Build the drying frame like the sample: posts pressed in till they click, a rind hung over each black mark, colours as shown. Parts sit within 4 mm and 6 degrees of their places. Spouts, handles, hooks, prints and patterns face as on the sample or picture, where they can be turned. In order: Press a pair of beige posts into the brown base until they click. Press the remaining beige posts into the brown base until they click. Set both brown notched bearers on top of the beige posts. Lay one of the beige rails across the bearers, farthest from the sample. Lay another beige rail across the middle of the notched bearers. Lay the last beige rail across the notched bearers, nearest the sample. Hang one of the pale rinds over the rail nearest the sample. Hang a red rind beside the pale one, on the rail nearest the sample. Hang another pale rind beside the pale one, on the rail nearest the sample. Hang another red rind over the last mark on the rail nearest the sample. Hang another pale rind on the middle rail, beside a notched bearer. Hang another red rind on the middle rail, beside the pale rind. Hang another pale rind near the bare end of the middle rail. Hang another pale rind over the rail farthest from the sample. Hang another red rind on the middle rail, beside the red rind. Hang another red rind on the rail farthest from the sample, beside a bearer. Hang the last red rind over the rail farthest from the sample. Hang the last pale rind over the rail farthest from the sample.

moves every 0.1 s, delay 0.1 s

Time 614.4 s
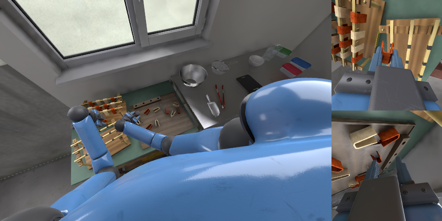C560 R441695355511573568427460555042e507642283 L396667324494596526536527410023e433649247

R499503499494513512500 L458500471499492502500
R499503500494513511500 L458502470499492501500
R499503500494513511500 L459505470498492500500
R498503499494514511500 L461507471496493500500
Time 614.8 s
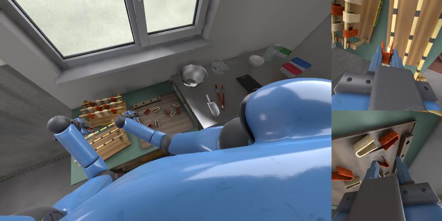C560 R440697354510580559447455571042e506641285 L377667311489596525546527415023e430649243

R498502499494514510500 L468508475496494500500
R499502499494514509500 L477507480497495500500
R500503499494514509500 L488504489498497500500
R499503499494515509500
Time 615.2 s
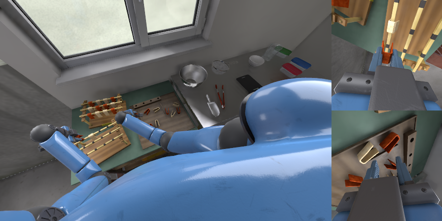C560 R440698354508587549471455584042e505640288 L363670300488597519554523419023e425648242

R499502499494515509500 L501500500
R499502499493515508500
R499503499493515507500
R499502499494516507500
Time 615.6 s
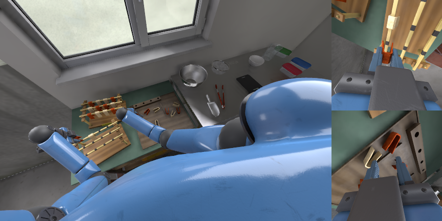C560 R439699353507592539497462592042e504639290 L362671299487598518554522419023e425648242

R499502499494516507500
R499502499493515507500
R499502499493516506500
R499502499493516505500
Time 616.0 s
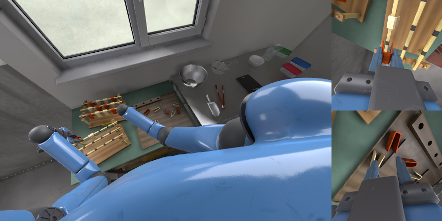C560 R439700353505596528523472593042e503637293 L362671299487598518554522419023e425648242

R499502498493516505500
R499503498493516504500
R499502499493516504500
R498501498493517504500
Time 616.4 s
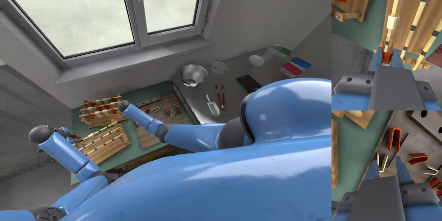C560 R438702352503599517547484587042e501635297 L362671299487598518554522419023e425648242

R499502498493517503500
R499502499493516502500
R499501499494513502500
R499500498495510502500
